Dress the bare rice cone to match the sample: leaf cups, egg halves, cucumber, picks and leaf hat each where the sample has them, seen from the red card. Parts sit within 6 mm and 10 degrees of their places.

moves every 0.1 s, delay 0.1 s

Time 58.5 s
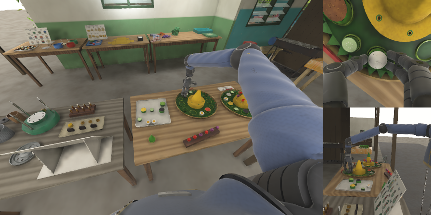C546 R562682477500600500447500415042t500467676i515532678m485531678e596553382

R499501498t500498500i500502500m500502500
Rt500497500i500503500m500503500
Rt500496500i500504500m500504500
hold
Ri500503500m500503500
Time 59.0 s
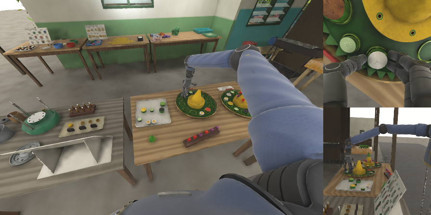C546 R561683477499600500448500415052t500462677i515536678m485536678e596553382

R499498499
R499491499
R499481498t500504500i500495500m500496500
R496468496500499500500t500505500m500495500
R490460493500497500500t500505500i500494500m500495500
R480464485500495499500t500501500i500498500m500499500
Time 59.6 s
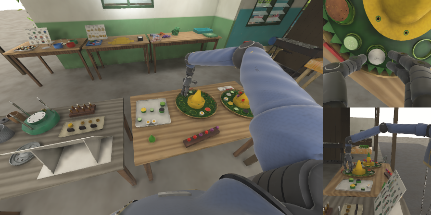C546 R561675476499600500448500415048t500464677i515534678m485534678e598549381

R470473478500494499500t500505499i500496499m500496499e503478497
R461485471499493500500t500502500i500498500m500499500e498483499
R457494468499493500500t500505499i500495499m500496499
R455500467499493500500t500500501i500501500m500500501
R455500467499492500500t500499500
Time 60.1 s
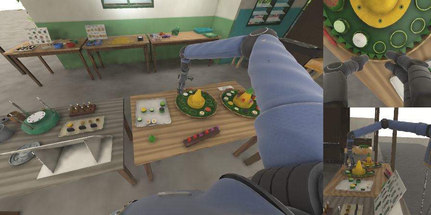C546 R542663463500600501459501409038t500469676i515529678m485530677e600537380

R455500467499492500500
R455500467500493500500t500499500
R455500467500493501500e487497504
R455500467499493501500e483496505
R455500467499493500500
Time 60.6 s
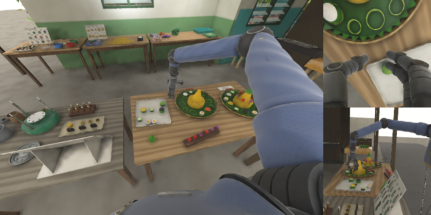C546 R521663448500600501471501404041t500467676i515531678m485531678e596536381

R456501467499493500500
R456500467500493500500
R455500467500493500500e475500506
R454500466499493500500e472498506
R455501467499492500500e471500506
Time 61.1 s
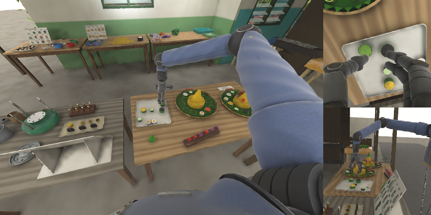C546 R497663431501600501483501401041t500467676i515531678m485531678e585535384

R455500467500492500500e472499505
R456500467500493501500e470499504
R455500467500493500500
R455500467499493500500
R455502467499493500500
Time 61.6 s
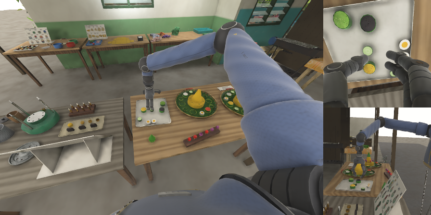C546 R474663414501600501497501400041t500467676i515531678m485531678e568534386

R457506468500493500500
R462513472500493500500
R470520478500493501500e470511501
R483523487500494501500e482512501
R493519493500496500500
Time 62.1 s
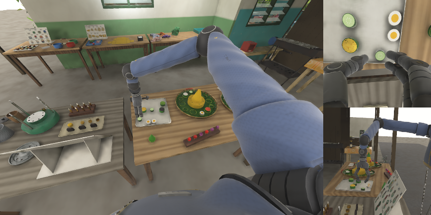C546 R453668399501600500510500400041t500467676i515531678m485531678e550538388

R498511497500498500500
hold
hold
hold
R499501499
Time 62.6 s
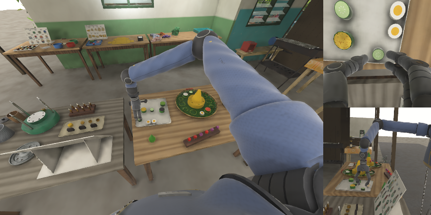C546 R451673398501600500514500401041t500467676i515531678m485531678e548541388

hold
hold
R500502499
hold
hold
hold
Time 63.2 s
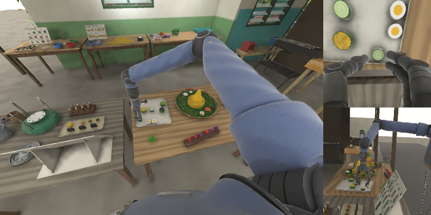C546 R451674398501600500513500401041t500467676i515531678m485531678e548541388

R499505498
R498510497
R498515498
R499516499
R500515498
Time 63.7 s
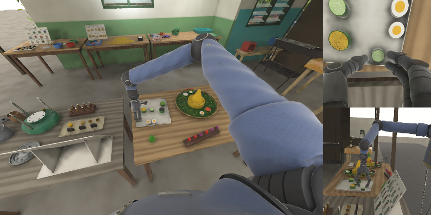C546 R451678397501600500513500401041t500467676i515531678m485531678e547544388

R500511498t500504500i500496500m500495499
R499507499t500505500m500494499
R499504499t500505500i500495500m500494500
Rt500505500i500496500m500495500
Rt500505500i500496500m500496500
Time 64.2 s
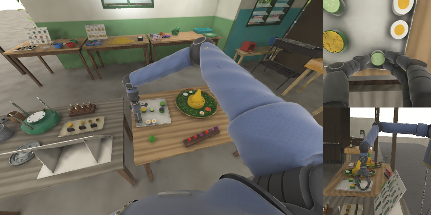C546 R451683397501600500513500401031t500472677i515527678m485525678e546548388

Rt500501500i500500501m500499500
Rt500504498i500497499m500496499
R500499499500499500500t500509497i500493498m500493498
R500491499500498500500t500512496i500491497m500491497
R503482500500497500500
R515476504500495500500t500511496i500491497m500490497
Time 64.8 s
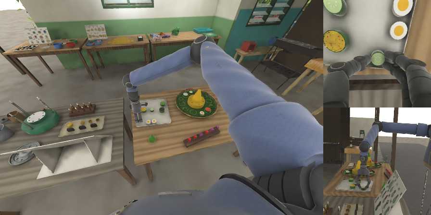C546 R451680397501600500515500401028t500474676i515526678m485524678e546547388

R530475509500494500500e531477499
R544481512500493500500e541479498
R551488514500493500500t500511497e546483496
R554495515499493500500
R554497515499493500500
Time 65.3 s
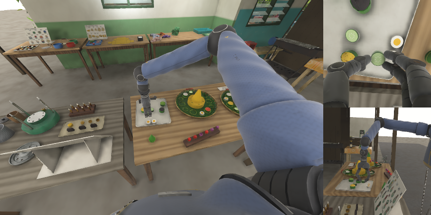C546 R472670403500600501527501404027t500474676i515525678m485524678e564536387

R555498515500493500500
R555500515500493500500e544493491
R554500515500493499500e541492490
R554500516500493499500e539495489
R555501515500493499500e541497487
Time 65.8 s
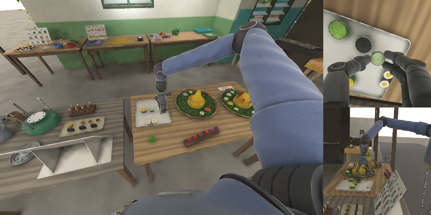C546 R501670412500600500540500408027t500474676i515525678m485524678e589533383

R555500516500493500500e539497486
R554500515500493500500e538496485
R554501515500493500500e538499484
R553501515500493500500e541512483
R553503515500493499500e539515483
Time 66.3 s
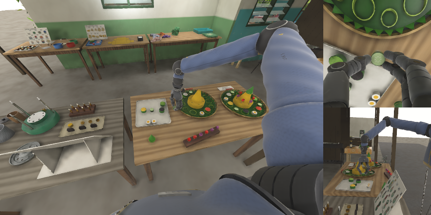C546 R530670421499600500551500414027t500474676i515525678m485524678e611531375

R551507514500493499500e531509485
R544509512500493499500
R531512508500495499500e518511491
R518513504501496500500e514520494
R507509501e508516497
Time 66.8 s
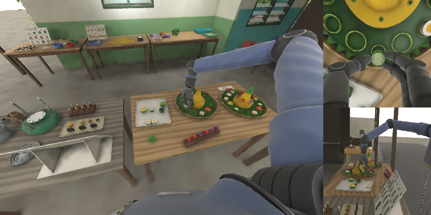C546 R553675427500600499561500421027t500474676i515525678m485524678e626537367

R502502500
hold
hold
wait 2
R499499499
hold
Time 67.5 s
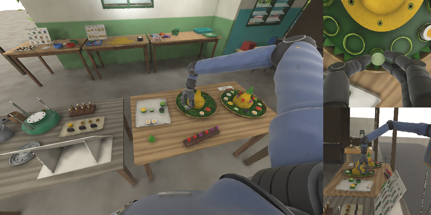C546 R554677427500600500562500421027t500474676i515525678m485524678e628541366

R499499499
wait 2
R497503498
R496507497
R497512497
R498514498t500508497i500493498m500493498
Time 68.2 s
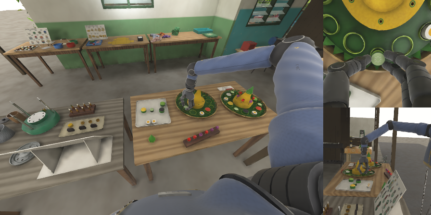C546 R553678427500600500562500421027t500474676i515525678m485524678e627543367

R499511499t500503499i500498499m500498499
R499505499500500500500t500499500i500501500m500501500
Rt500498500i500502500m500502500
Rt500497500i500503500m500504500
Rt500496500i500504500m500504500
